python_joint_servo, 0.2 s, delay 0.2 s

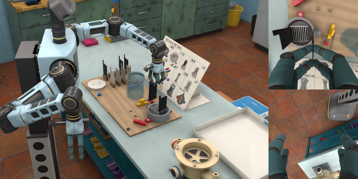R joints 109 147 -80 136 -86 115 79, 132 -490 318, 0 0 -100, 0 100 0, 112, tips 19 -66 131, 19 66 131, -19 66 131, -19 -66 131. L joints 91 28 -100 77 -87 82 170, 544 132 206, -1 1 -100, -52 85 1, 0, tips 19 5 130, 19 -6 131, -19 -5 130, -19 5 130. Torso joints 824. Base. Camera 248 -1570 1248, 8 84 -53, 100 -10 0
right.servo_j([1.902, 2.561, -1.402, 2.382, -1.509, 2.013, 1.382])
right.gripper.move(0.112)
right.move_thumb(0.019, -0.066, 0.131)
right.move_index(0.019, 0.066, 0.131)
right.move_middle(-0.019, 0.066, 0.131)
right.move_ring(-0.019, -0.066, 0.131)
left.servo_j([1.590, 0.484, -1.744, 1.342, -1.516, 1.423, 2.971])
left.gripper.move(0.000)
left.move_thumb(0.019, 0.005, 0.130)
left.move_index(0.019, -0.006, 0.131)
left.move_middle(-0.019, -0.005, 0.130)
left.move_ring(-0.019, 0.005, 0.130)
torso.move(0.824)
base.move(0.000, 0.000, 0.000)

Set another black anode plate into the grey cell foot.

right.servo_j([1.902, 2.563, -1.400, 2.383, -1.507, 2.014, 1.381])
left.servo_j([1.546, 0.189, -1.725, 0.971, -1.503, 1.428, 2.897])
left.move_thumb(0.019, -0.015, 0.118)
left.move_index(0.019, 0.025, 0.108)
left.move_middle(-0.019, 0.025, 0.109)
left.move_ring(-0.019, -0.024, 0.110)
